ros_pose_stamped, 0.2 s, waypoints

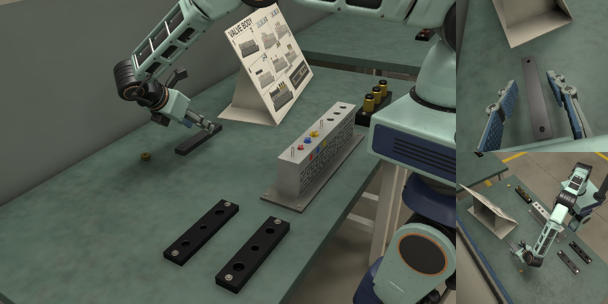R 588 181 894, 16 -70 -70, -97 -22 0, 58. Base. Camera -246 796 1410, 65 -56 -51, -67 -74 -5
pose: {position: {x: 0.5880, y: 0.1812, z: 0.8936}, orientation: {x: 0.721, y: -0.573, z: 0.304, w: 0.243}}
gripper: {position: 0.0578}
base: {forward: 0.0000, left: 0.0000, turn_left: 0.000}

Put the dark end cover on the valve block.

pose: {position: {x: 0.5883, y: 0.1843, z: 0.8756}, orientation: {x: 0.721, y: -0.573, z: 0.304, w: 0.243}}
base: {forward: 0.0001, left: 0.0001, turn_left: 0.000}
